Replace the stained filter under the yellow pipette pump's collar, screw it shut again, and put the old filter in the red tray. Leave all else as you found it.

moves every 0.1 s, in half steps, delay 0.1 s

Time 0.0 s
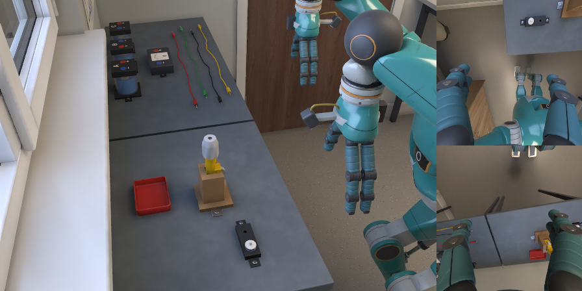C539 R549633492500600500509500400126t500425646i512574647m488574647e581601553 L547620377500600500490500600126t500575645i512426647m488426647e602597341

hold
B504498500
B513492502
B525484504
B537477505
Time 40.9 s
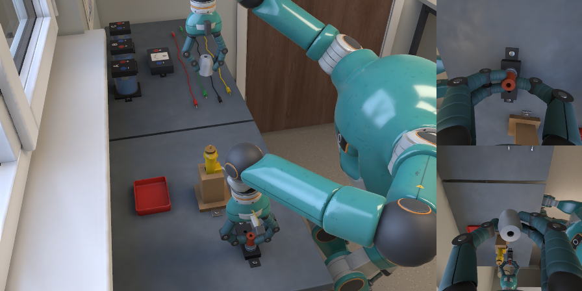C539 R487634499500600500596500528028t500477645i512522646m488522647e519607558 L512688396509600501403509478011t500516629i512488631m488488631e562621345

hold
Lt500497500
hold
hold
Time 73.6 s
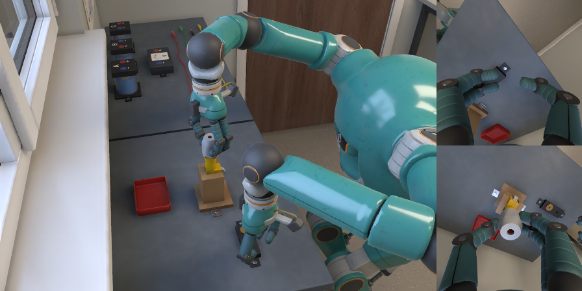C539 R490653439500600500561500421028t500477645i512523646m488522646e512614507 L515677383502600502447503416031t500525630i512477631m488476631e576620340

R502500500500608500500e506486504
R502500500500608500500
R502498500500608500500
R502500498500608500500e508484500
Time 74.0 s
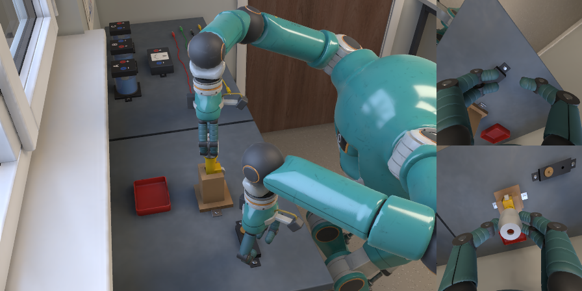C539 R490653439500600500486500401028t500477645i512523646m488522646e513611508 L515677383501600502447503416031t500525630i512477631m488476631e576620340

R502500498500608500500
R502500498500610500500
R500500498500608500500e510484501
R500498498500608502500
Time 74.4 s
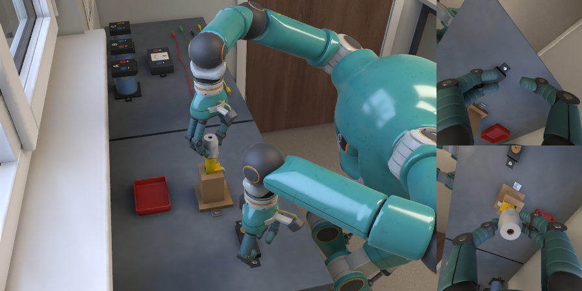C539 R491653439500600500419500441028t500477645i512523646m488522646e515609508 L515677383501600502447503416031t500525630i512477631m488476631e576620340

R500498498500608502500
R500500498498608500500e510484499
R500500498498610500500
R500498498500610500500
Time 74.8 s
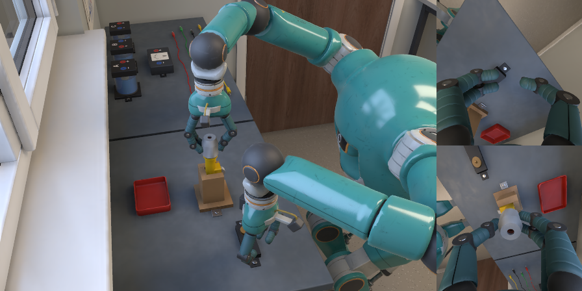C539 R491653439500600500401500517028t500477645i512523646m488522646e517605507 L515677383502600502447503416031t500525630i512477631m488476631e576620340

R498500498500608500500e510486495
R498500498500608500500
R498500500500604500500e514482497
R498500500498588500500
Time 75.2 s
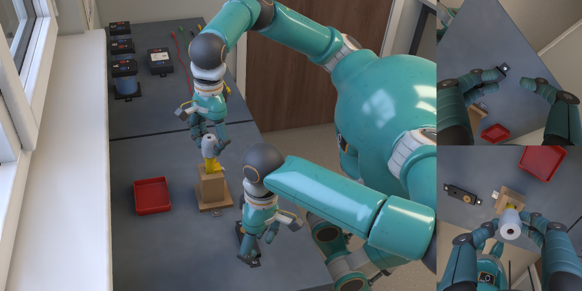C539 R491653438500600500444500583028t500477645i512523646m488522646e519602506 L515677383501600502447503415031t500525630i512477631m488476631e576620340

R498498500500566502500
R498498500500538500500
hold
hold
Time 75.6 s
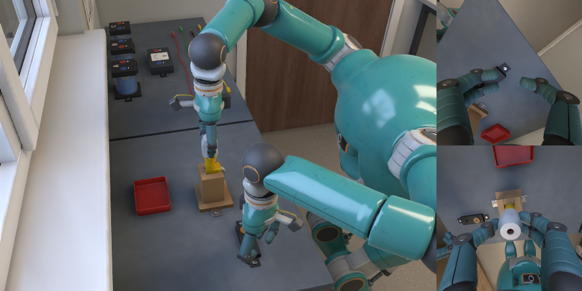C539 R490653438500600500490500599028t500477645i512523646m488522646e521600505 L515677383501600502447503416031t500525630i512477631m488476631e576620340

R500500498500498502500t500516494i500487496m500487496
Rt500506498i500496499m500496499
R500498500500496500500t500499500i500501500m500501500
R500500500500492500500t500498500i500502500m500502500
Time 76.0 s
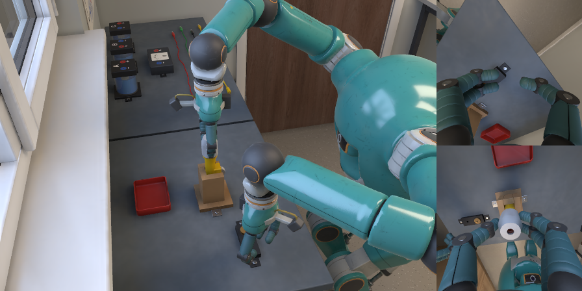C539 R490653438499600500490500600029t500477645i512524646m488522646e521600505 L515677383501600502447503416031t500525630i512477631m488476631e576620340

R500500500500476500500t500497500i500503500m500503500
R500500500500454500500t500496500i500504500m500504500
R500500500500426498500t500495500i500504500m500504500e494508502
R502502500500404498500i500502500
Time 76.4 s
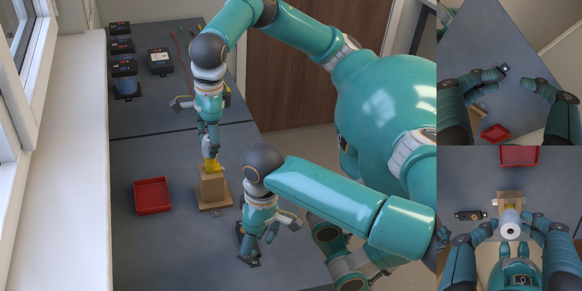C539 R490653438499600500472500596036t500473645i512527647m488526647e520601506 L515677383501600502447503416031t500525630i512477631m488476631e576620340

R502500500500394500500m500502500
R502500502500392500500
R500500502500392500500e490514505
R500500502500392500500
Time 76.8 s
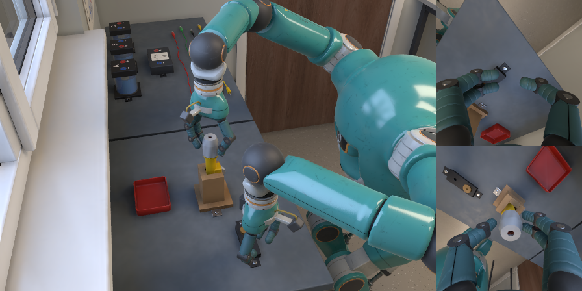C539 R491653438500600500414500551042t500470645i512529647m488529647e517604507 L515677383501600502447503416031t500525630i512477631m488476631e576620340

R502500502500392500500
R500502502502392500500e494514504
R500500502502392500500
R500500502500390500500
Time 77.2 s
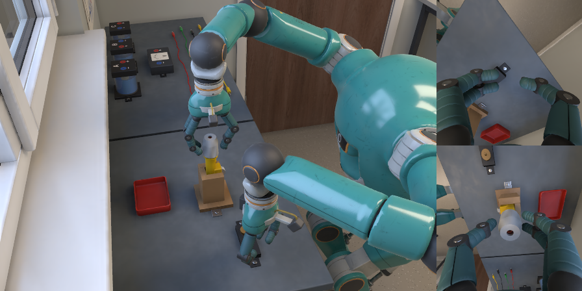C539 R491653439500600500403500474042t500470645i512529647m488529647e515607508 L515677383502600502447503416031t500525630i512477631m488476631e576620340

R500502502500390500500e492514502
R498500502500392500500
R498500500502392500500
R498500500500392500500e492514496
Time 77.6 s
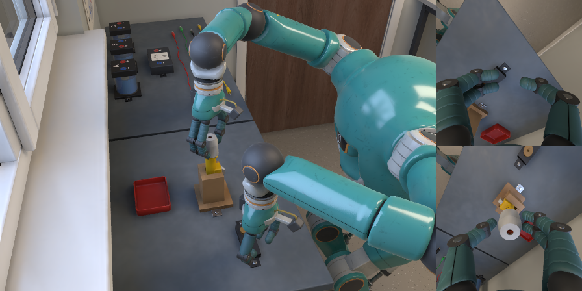C539 R491653439500600500452500413042t500470645i512529647m488529647e514610508 L515677383502600502447503416031t500525630i512477631m488476631e576620340

R498500500500392500500
R498500500500392500500e496508498
R498502498502392500500
R500500498500392500500
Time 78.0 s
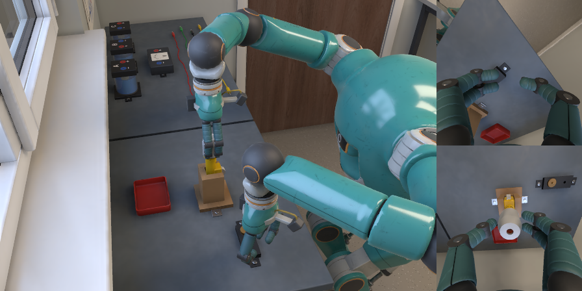C539 R490653439500600500529500404042t500470645i512529647m488529647e513613507 L515677383501600502447503415031t500525630i512477631m488476631e576620340

R500500498500392500500e496512496
R498500500500392500500
R500500498500392500500e498506496
R500500498500392500500
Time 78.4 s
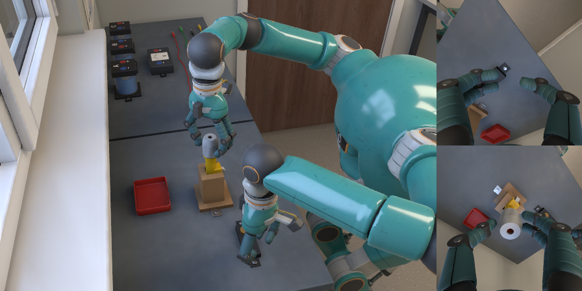C539 R490653439500600500589500454042t500470645i512529647m488529647e512616506 L515677383502600502447503416031t500525630i512477631m488476631e576620340

R500500498500392500500
R500502498500394500500
R500500498500410500500e500504498
R500500498500434500500
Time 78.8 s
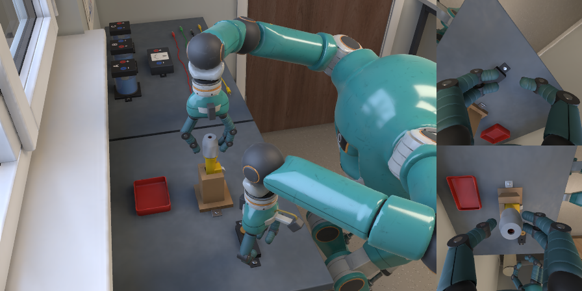C539 R490653438500600500595500531042t500470645i512529647m488529647e511618506 L515677383501600502447503415031t500525630i512477631m488476631e576620340

R500500500500464502500
R500500500
R500500500500498500500
hold
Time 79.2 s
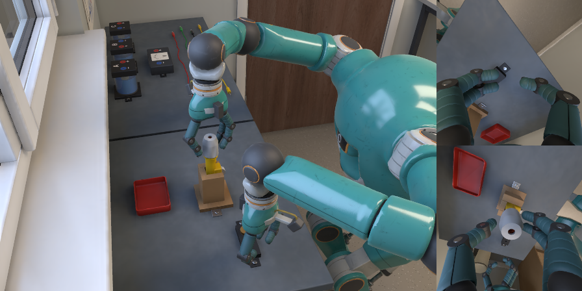C539 R490653438500600500581500559042t500470645i512529647m488529647e511618505 L515677383501600502447503416031t500525630i512477631m488476631e576620340

hold
R500500500500502500500t500504500i500496500m500496500
R500500500500504500500t500505500i500495500m500495500
Rt500505500i500495500m500495500
R500500500500506500500t500505500i500495500m500495500
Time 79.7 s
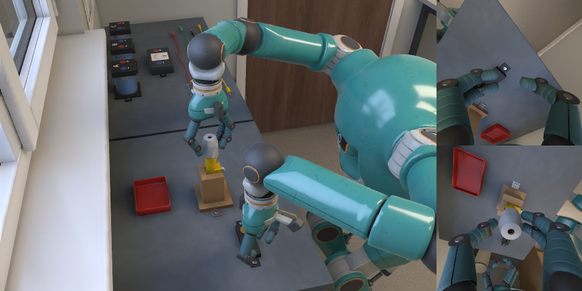C539 R490653438500600500581500558037t500473645i512526647m488526647e511618505 L515677383501600502447503416031t500525630i512477631m488476631e576620340

R500500500500524500500t500505500i500495500m500495500e506482504
R500500502500546500500t500499500i500500499m500498500
R500500502500574500500t500508497i500494498m500494498e506482504
R498502502500596500500t500517494i500488496m500488496
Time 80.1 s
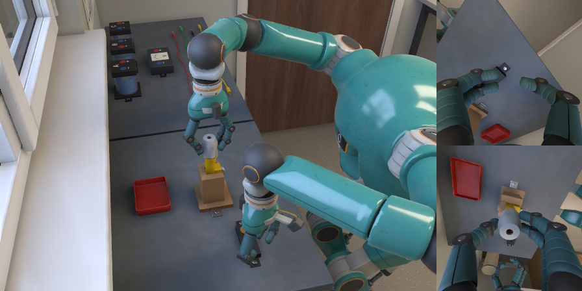C539 R490653438500600500590500543032t500475646i512524647m488523647e512616506 L515677383501600502447503416031t500525630i512477631m488476631e576620340

R498500502500606500500t500523491i500483494m500484494
R500498502500610500500t500521492i500483495e506486504
R502498502500610500500i500483495m500484495
R502498500500608500500
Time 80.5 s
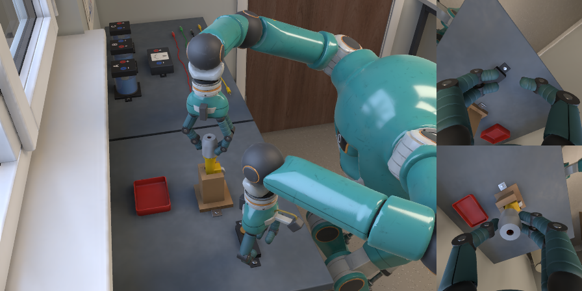C539 R490654439500600500595500470028t500477645i512523646m488522646e513613507 L515677383502600502447503416031t500525630i512477631m488476631e576620340

R502500500500608500500e506486504
R502500500500608500500
R502500502500608500500
R502500500498608500500
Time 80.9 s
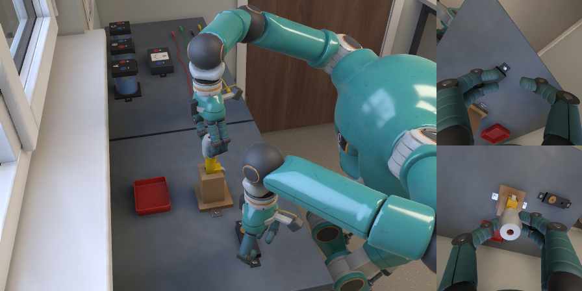C539 R490653439500600500545500410028t500477645i512523646m488522646e514611507 L515677383501600502447503415031t500525630i512477631m488476631e576620340

R500500500498608502500
R502500500500610500500e508486500
R502500498500610500500
R502498498500608500500
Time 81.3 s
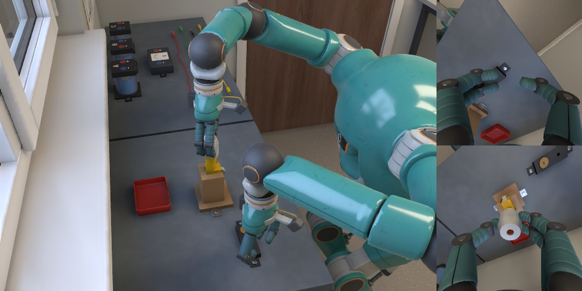C539 R490654439500600500467500406028t500477645i512523646m488522646e515609508 L515677383502600502447503416031t500525630i512477631m488476631e576620340

R502498498498608500500e508482500
R500500498500608500500
R500500498500608500500e512480497
R500502498500608500500
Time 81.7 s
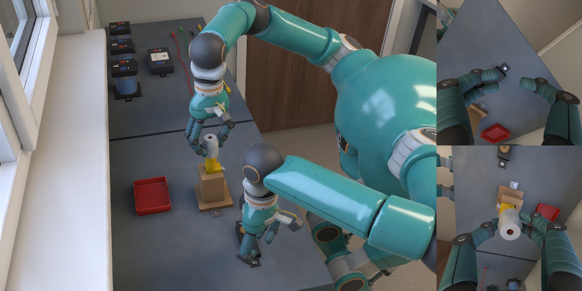C539 R491654439500600500409500458028t500477645i512523646m488522646e516605507 L515677383501600502447503415031t500525630i512477631m488476631e576620340

R500498498498608502500
R500500498498608502500
R500500498500608500500
R498500498500610500500e502500494
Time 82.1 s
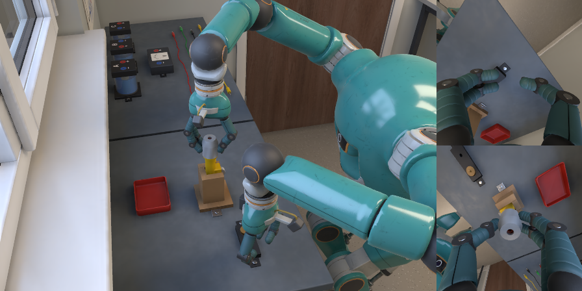C539 R491654439500600500407500536028t500477645i512523646m488522646e518602507 L515677383501600502447503416031t500525630i512477631m488476631e576620340

R498500498500608500500
R498500500498606500500
R498500500498588500500
R498500500500566500500e510488495
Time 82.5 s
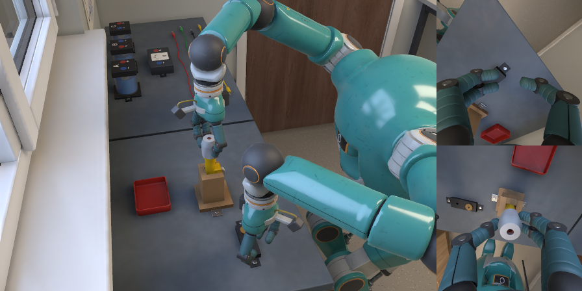C539 R491654438500600500452500588028t500477645i512523646m488522646e519602506 L515677383502600502447503416031t500525630i512477631m488476631e576620340

R500500498500538500500
hold
hold
hold
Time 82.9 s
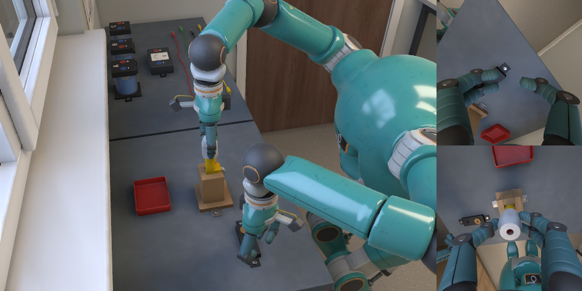C539 R490654438500600500491500600028t500477645i512523646m488522646e521600506 L515677383501600502447503416031t500525630i512477631m488476631e576620340

R500500500500498500500t500511497i500491498m500492498
Rt500499500i500499500m500499500
R500500500500496500500t500499500i500501500m500501500
R500500500500492500500t500498500i500503500m500503500
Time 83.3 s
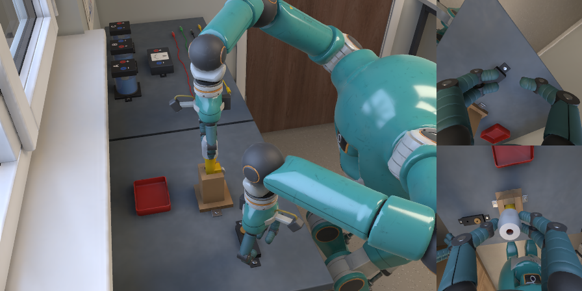C539 R490654438500600500490500599031t500475645i512524647m488523647e521600506 L515677383501600502447503416031t500525630i512477631m488476631e576620340

R500500500500476500500t500497500i500504500m500504500
R500500500500454500500t500496500i500505500m500505500
R500500500500424500500t500496500i500503500m500504500
R502500500500402500500e490512503
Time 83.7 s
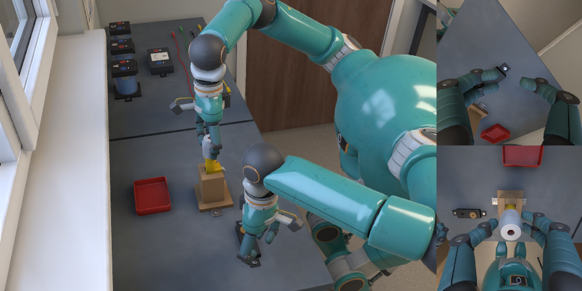C539 R490654438500600500465500594039t500472645i512528647m488527647e520601506 L515677383501600502447503416031t500525630i512477631m488476631e576620340

R502500502500392500500
R502500502500388500500
R500502502502388500500e490516503
R500502502502388500500
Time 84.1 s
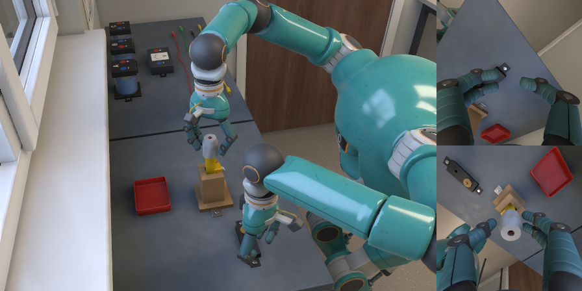C539 R491654438500600500408500540042t500470645i512529647m488529647e517605507 L515677383501600502447503416031t500525630i512477631m488476631e576620340

R502500500500390500500
R500500502500390500500e492514504
R498500502500388500500
R500500502500388500500
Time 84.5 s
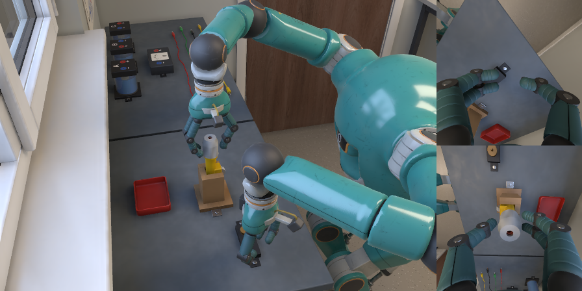C539 R491654439500600500408500460042t500470645i512529647m488529647e515608508 L515677383502600502447503416031t500525630i512477631m488476631e576620340

R500500502500388500500e492512498
R498500502502390500500
R498500500502390500500
R498500500500388500500e494512496
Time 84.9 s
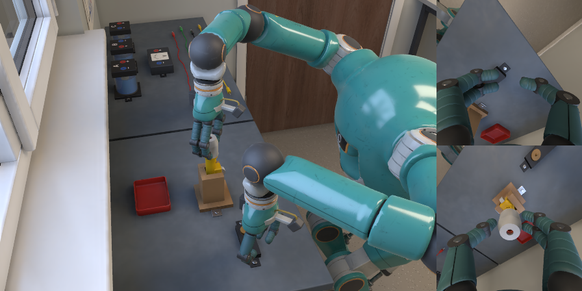C539 R490654439500600500467500406042t500470645i512529647m488529647e513611508 L515677383501600502447503416031t500525630i512477631m488476631e576620340

R498500500500388500500
R498500500500388500500
R498502498500388500500e496510496
R498502498500390500500
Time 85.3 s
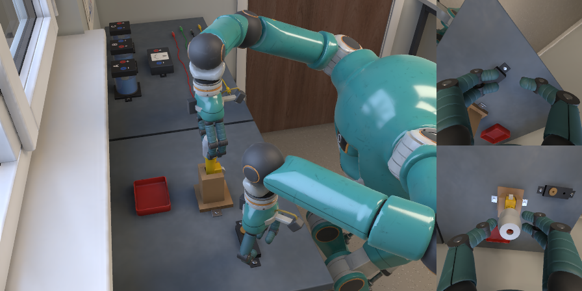C539 R490654439500600500547500412042t500470645i512529647m488529647e512614507 L515677383501600502447503416031t500525630i512477631m488476631e576620340

R500498498500388500500
R500500498502392500500
R500500498502410500500e500506494
R500500500500434500500
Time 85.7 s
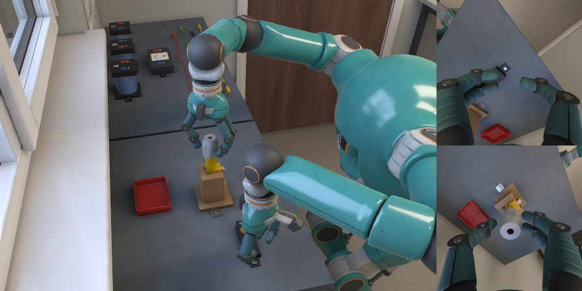C539 R490654439500600500593500463042t500470645i512529647m488529647e511617506 L515677383501600502447503415031t500525630i512477631m488476631e576620340

R500500500500462500500
hold
R500500500
hold
